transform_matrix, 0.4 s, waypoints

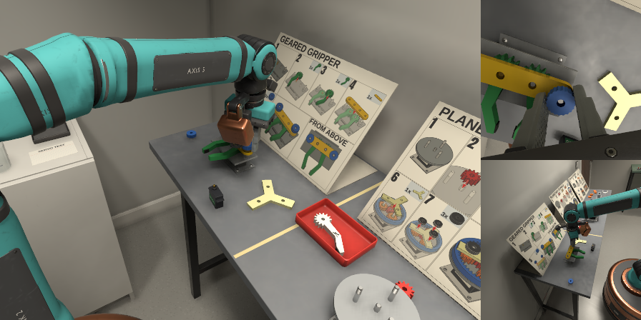R 608 77 87, 0 0 -100, 40 -92 0, 29. Camera 123 -422 568, 54 58 -61, 75 -66 3
matrix: 0.916 0.401 0.003 0.608 0.401 -0.916 0.004 0.077 0.005 -0.003 -1.000 0.087; gripper: 0.029

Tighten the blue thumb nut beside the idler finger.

matrix: 0.919 0.395 0.003 0.608 0.395 -0.919 0.003 0.077 0.004 -0.002 -1.000 0.087; gripper: 0.040
